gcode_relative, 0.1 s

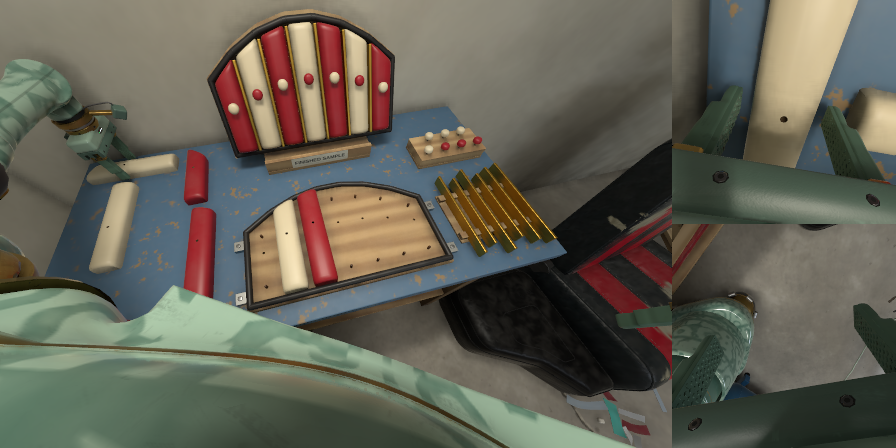R 333 -459 105, 1 -1 -100, -1 -100 1, 110. L 416 708 21, 0 -1 -100, -85 -52 1, 68. Base. Head 17 60. Camera 160 20 478, 47 15 -87, 30 -95 0

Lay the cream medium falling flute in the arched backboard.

T2 G91 G1 X0.2 Y0.1 Z-1.1
